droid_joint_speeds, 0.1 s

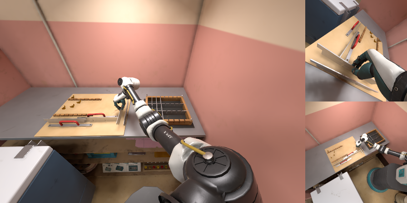R joints 54 19 54 43 -87 -54, 636 -328 78, 0 0 -100, 69 72 0, 0, tips 15 39 124, 23 53 126, 6 53 125, -10 42 58, -22 41 52. Torso joints 358. Base. Head -45 38. Camera 69 -66 630, 53 -56 -64, -71 -70 2

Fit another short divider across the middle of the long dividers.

[0.12, 0.03, 0.25, 0.01, -0.31, 0.21, 1.00, 0.000, 0.000, 0.000, 0.000, 0.000, 0.000, 0.000, 0.000, 0.000, 0.000, 0.000, 0.000, 0.000, 0.000, 0.000, 0.000, 0.000, 0.000, 0.00, 0.00, 0.00]
